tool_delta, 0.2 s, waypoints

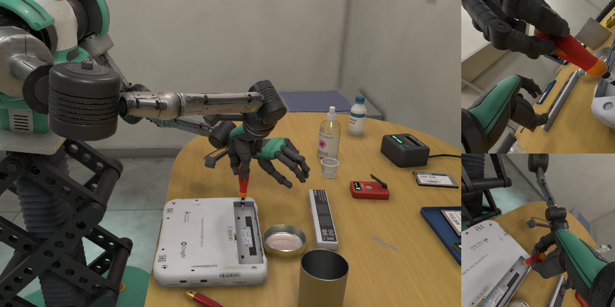R 22 452 847, 0 100 -1, -28 0 96, 13, tips 13 32 124, 23 57 124, 5 63 124, -10 43 56, -22 42 51. L 153 504 902, 68 69 -25, -47 67 57, 44, tips 15 -17 124, 23 -76 125, 6 -76 125, -10 -40 66, -22 -39 59. Camera 574, 0 43 90, 100 0 0

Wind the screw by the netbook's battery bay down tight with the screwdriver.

R501500504500501524487t502525490i499497499m500480491r500500500l501499500 L501500500499500501501t500500500i500500500l500500500
